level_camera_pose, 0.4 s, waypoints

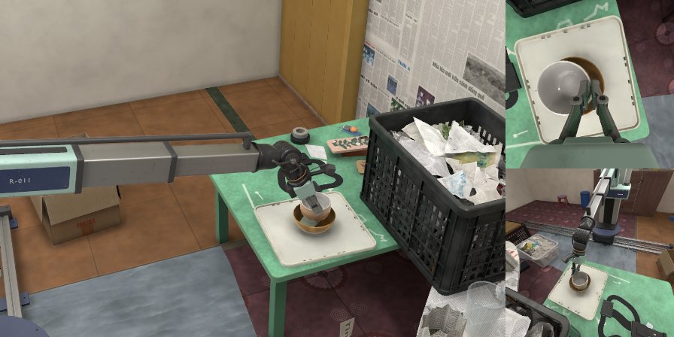R 208 1163 1469, 46 89 7, 13 1 -99, 5. Camera 1265, 1 57 82, 100 -1 0
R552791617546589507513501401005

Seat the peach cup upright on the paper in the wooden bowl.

R552798615546588508513502401000
